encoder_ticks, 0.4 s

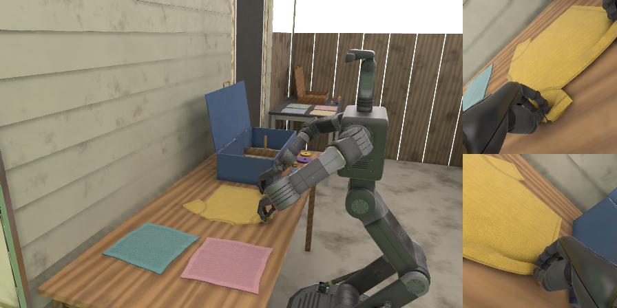R joints 66 41 -101 113 22 -69 91, 431 -128 796, 0 0 -100, 100 1 0, 0, tips 16 45 122, 19 59 125, 4 56 124, -12 52 122, -27 53 109. L joints 59 44 -102 127 12 -81 97, 347 127 795, 0 0 -100, -100 0 0, 0, tips 17 -54 119, 30 -55 124, 3 -55 124, -12 -51 122, -28 -54 109. Torso joints 319. Base. Camera -1 1545 1572, 33 -89 -31, -94 -35 1
2803,2511,895,3332,2295,1259,3083,0,16,45,122,19,59,125,4,56,124,-12,52,122,-27,53,109,2715,2546,890,3488,2184,1131,3150,0,17,-54,119,30,-55,124,3,-55,124,-12,-51,122,-28,-54,109,319,0,0,2048

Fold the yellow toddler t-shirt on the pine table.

2818,2514,903,3336,2333,1254,3065,0,20,76,103,20,35,114,4,46,119,-12,51,122,-27,53,109,2734,2550,907,3505,2227,1116,3133,0,20,-77,104,20,-38,116,5,-46,120,-12,-51,122,-28,-54,109,319,0,0,2048
